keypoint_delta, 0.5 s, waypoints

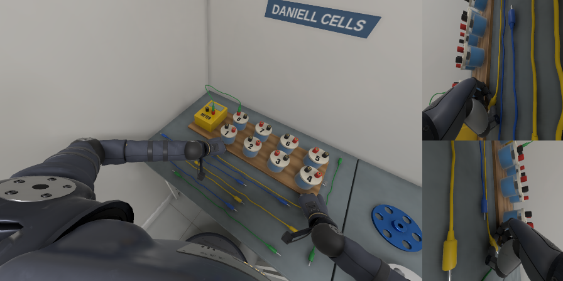R 378 645 153, 54 84 6, -11 0 99, 2, tips 18 34 105, 18 59 106, 6 44 69, -10 40 61, -21 40 55. L 18 644 421, -10 84 54, -98 0 -18, 2, tips 18 -34 106, 19 -59 107, 7 -43 68, -10 -40 60, -21 -39 55. Base. Camera 644, 0 80 60, 100 0 0

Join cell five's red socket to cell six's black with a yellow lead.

R503476503497501505498501496t501505498i501494499m500500495r500500497l500501497 L511469503503502496494502495t501493497i501507497m500499495r499499496l500498497 B500500500
